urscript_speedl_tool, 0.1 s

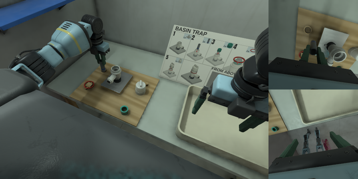R 228 321 171, 0 100 0, 90 0 -44, 110. L -185 466 596, 1 100 0, 90 0 -44, 24. Base. Head 26 50. Camera 1426, 0 76 64, 100 0 0

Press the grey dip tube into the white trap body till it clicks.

speedl(in_tool([0.000, 0.000, 0.000, 0.00, 0.00, 0.00]), a=5) # right
rq_move(0) # right
speedl(in_tool([0.000, 0.000, 0.000, 0.00, 0.00, 0.00]), a=5) # left
rq_move(255) # left
set_base([0.000, -0.126, 0.12])
set_head([0.00, 0.00])
